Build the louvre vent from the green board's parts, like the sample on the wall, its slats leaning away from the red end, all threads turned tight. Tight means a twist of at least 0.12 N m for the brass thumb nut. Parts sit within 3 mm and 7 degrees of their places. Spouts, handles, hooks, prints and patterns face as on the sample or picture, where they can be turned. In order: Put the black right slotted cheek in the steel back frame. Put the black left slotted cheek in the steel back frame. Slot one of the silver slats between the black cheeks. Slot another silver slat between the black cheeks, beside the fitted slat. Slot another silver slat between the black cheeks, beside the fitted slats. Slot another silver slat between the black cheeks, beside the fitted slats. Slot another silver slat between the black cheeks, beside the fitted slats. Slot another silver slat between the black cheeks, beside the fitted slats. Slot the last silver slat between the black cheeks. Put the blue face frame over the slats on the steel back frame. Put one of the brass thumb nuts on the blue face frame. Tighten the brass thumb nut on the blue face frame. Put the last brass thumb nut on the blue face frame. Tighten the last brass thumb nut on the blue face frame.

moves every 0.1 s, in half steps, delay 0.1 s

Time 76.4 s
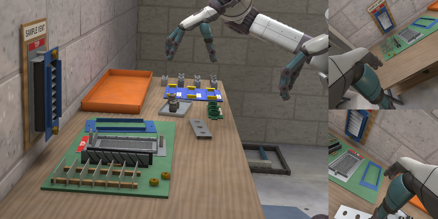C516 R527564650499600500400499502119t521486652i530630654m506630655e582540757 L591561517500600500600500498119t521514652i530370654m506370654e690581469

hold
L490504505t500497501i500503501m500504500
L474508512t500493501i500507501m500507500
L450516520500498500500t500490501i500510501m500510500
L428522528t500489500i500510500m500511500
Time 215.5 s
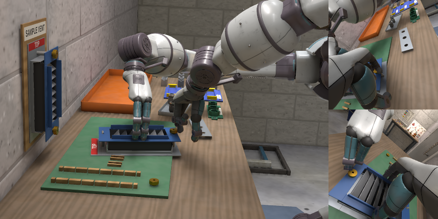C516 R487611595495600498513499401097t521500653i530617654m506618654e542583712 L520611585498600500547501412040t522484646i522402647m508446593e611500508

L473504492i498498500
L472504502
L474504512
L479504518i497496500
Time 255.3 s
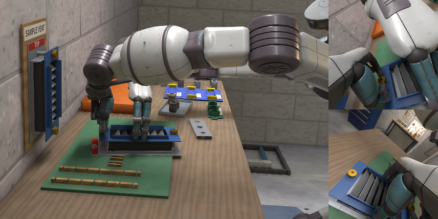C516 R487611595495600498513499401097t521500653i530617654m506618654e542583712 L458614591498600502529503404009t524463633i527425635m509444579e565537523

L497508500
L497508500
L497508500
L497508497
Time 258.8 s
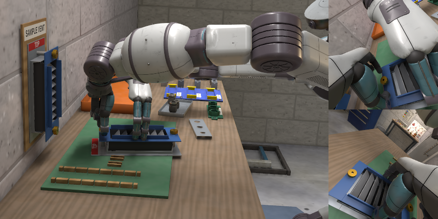C516 R487611595495600498513499401097t521500653i530617654m506618654e542583712 L459611589498600502529503404038t520483645i522402646m509446592e566536523

hold
Lt502501500
L497504500t502501500
hold
hold
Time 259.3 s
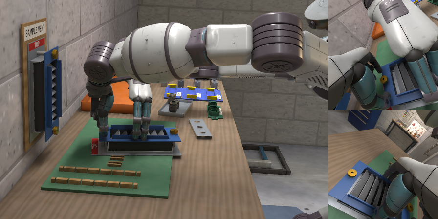C516 R487611595495600498513499401097t521500653i530617654m506618654e542583712 L459611589498600502529503404040t522484646i522401647m509446592e566536522

L503502487497500500500
L511502478496502499500
L518502476
L521504482
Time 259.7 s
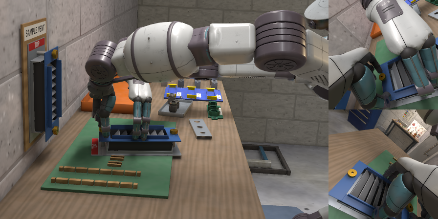C516 R487611595495600498513499401097t521500653i530617654m506618654e542583712 L462611585498600500528501404041t522484646i522398647m509446592e568534520

L520504483500500500500
L516504482i500503500
L511504481
L507506477i499506499
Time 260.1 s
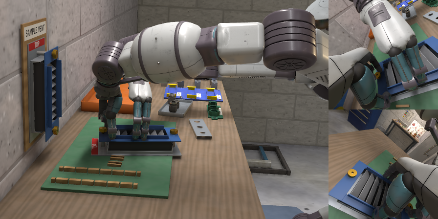C516 R487611595495600498513499401097t521500653i530617654m506618654e542583711 L467611582498600500528501404042t522484646i522397648m509446592e572533516

L500506473
L492504472i499505499
L485504474
L479504479i499501500
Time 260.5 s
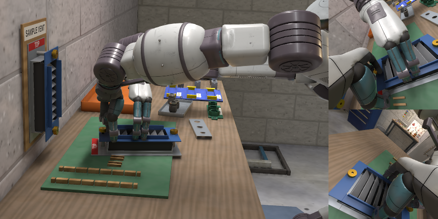C516 R487611595495600498513499401097t521500653i530617654m506618654e542583712 L466611577498600500528501404039t522484646i522403647m509446592e573534514

L474504488i499499501e485516508
L471504496i499498501
L472504505i500498500
L475504513i500497500
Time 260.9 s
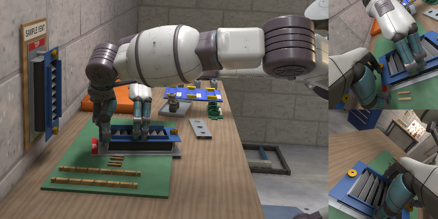C516 R487611595495600498513499401097t521500653i530617654m506618654e542583712 L460611576498600500528501404039t522483646i522403647m509446592e570537517

L481504518
L487504521i499495500
L495504524
L502504525i499494500
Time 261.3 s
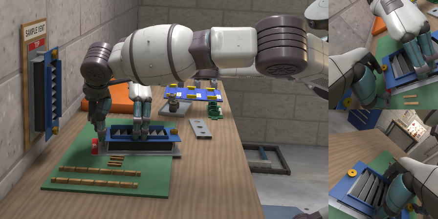C516 R487611595496600499513499401097t522500653i530617654m506618654e542583712 L458611580498600500529501404040t522483646i522401647m509446592e567537520

L510504522
L514504517i500500501
L516504509i500502501
L517504504i500504500
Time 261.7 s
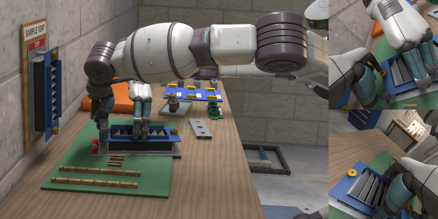C516 R487611595495600498513499401097t521500653i530617654m506618654e542583712 L461611584498600500529501404043t522484646i521395648m509446592e568535520

L520504499i501505500
L519506493i501506500
L516506485i501507500
L510504479i501508499
